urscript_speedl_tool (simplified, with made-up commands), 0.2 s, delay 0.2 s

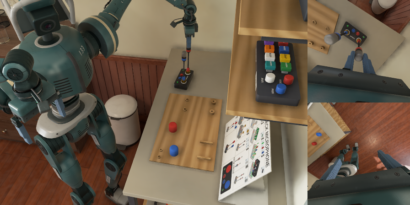R -339 619 567, 0 100 0, -60 0 -80, 110. L 135 919 1395, 0 100 0, -1 0 100, 24. Base. Camera 1152, -4 69 72, 100 6 0

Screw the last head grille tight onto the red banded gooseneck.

right: speedl(in_tool([0.000, 0.000, 0.000, 0.00, 0.00, 0.00]), a=5)
right: rq_move(0)
left: speedl(in_tool([0.000, 0.000, 0.000, 0.00, 0.00, 1.81]), a=5)
left: rq_move(223)
set_base([0.000, 0.000, 0.00])
